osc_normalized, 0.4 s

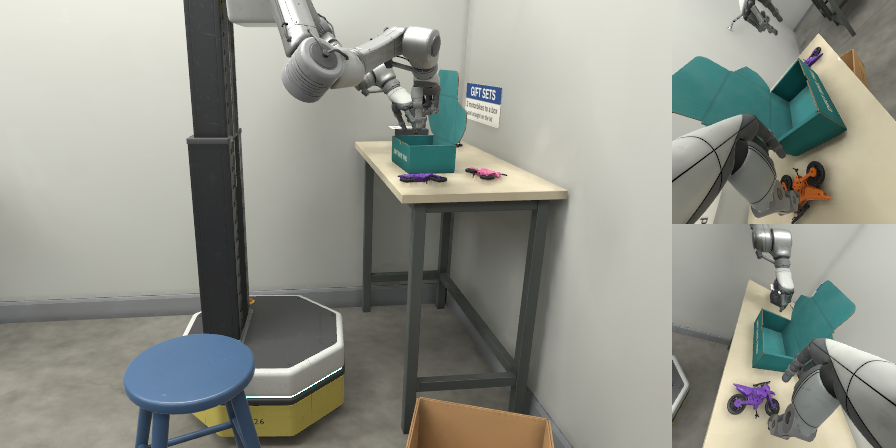R 472 -135 951, -1 0 -100, 38 92 0, 33, tips 13 17 134, 17 85 136, 7 47 80, -11 44 71. L 506 287 881, 32 14 -94, -45 89 -2, 33, tips 13 -17 134, 17 -84 135, 6 -47 80, -10 -43 72. Base. Camera 214 -1589 1129, 2 95 -30, 100 -2 0

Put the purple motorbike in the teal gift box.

[-0.017, 0.117, -0.252, 0.002, -0.008, 0.431, 0.37, 0.000, 0.000, 0.000, 0.000, 0.000, 0.000, 0.000, 0.000, 0.000, 0.000, 0.000, 0.000, 0.078, 0.037, -0.136, 0.042, -0.023, -0.126, 0.37, 0.000, 0.000, 0.000, 0.000, 0.000, 0.000, 0.000, 0.000, 0.000, 0.000, 0.000, 0.000, 0.001, 0.001, 0.001]
